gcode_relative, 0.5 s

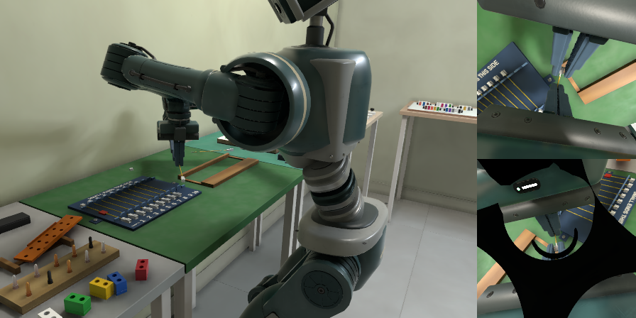R 462 -72 72, -51 51 -69, 71 70 0, 8. L 431 -39 68, 0 1 -100, -73 -68 0, 1. Base. Camera -275 868 446, 46 -83 -30, -87 -49 4

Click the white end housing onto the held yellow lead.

T1 G91 G1 X-2.2 Y2.0 Z-0.1 A0.4 B0.2 C0.5 S0.0
T2 G91 G1 X6.3 Y-6.1 Z-0.1 A-0.4 B-0.3 C-0.5 S0.0
